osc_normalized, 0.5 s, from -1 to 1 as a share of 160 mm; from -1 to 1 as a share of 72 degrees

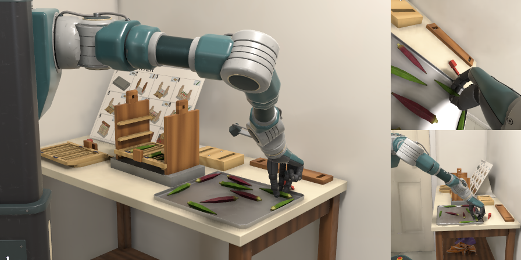R 239 -607 799, 0 0 -100, 75 -66 0, 11, tips 15 33 124, 23 59 125, 6 59 125, -10 40 62, -21 39 56. Base. Camera -1221 -310 1342, 97 -5 -25, -5 -100 0

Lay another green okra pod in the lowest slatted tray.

[0.034, 0.034, 0.209, 0.003, -0.006, 0.021, 1.00, 0.000, 0.000, 0.000, 0.000, 0.000, 0.000, 0.000, 0.000, 0.000, 0.001, -0.001, -0.010, -0.004, 0.007, -0.007, 0.000, 0.000, 0.000]
